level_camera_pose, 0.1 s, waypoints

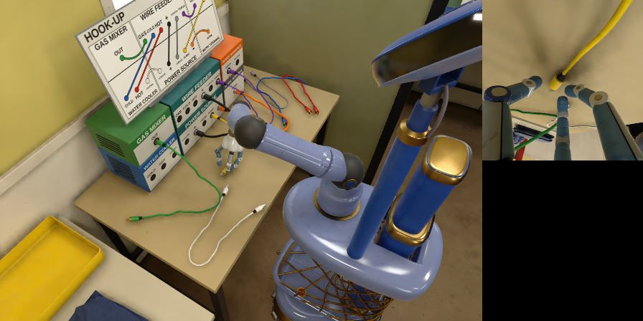R -95 1075 873, -24 91 -35, 82 0 -57, 29, tips 0 -43 147, 10 6 147, -10 6 147. Base. Camera 1911, -3 76 64, 100 4 0
R476769468476591465582500443029t500500500i500500500m500500500 B500500500

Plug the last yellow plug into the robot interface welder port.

R476769468476591465582500443030
